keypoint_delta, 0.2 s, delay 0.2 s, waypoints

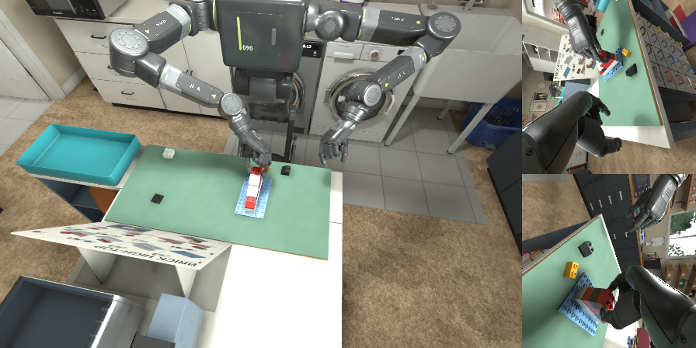R -22 691 505, -13 81 -57, 98 1 -20, 17, tips 12 24 124, 15 68 125, 7 45 63, -10 43 56, -22 42 50. L 231 671 528, 16 86 -49, 95 0 32, 31, tips 15 -15 125, 15 -79 125, 6 -43 74, -10 -40 66, -22 -39 60. Base. Camera 781, -1 81 58, 100 1 0

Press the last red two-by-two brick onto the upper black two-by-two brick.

R497496498494502503511501499t501491500i500510500m500499504r500498504l500499503 L500500500504500500495500498t499501500i500501500m500500500r500499499l500500499 B500500500
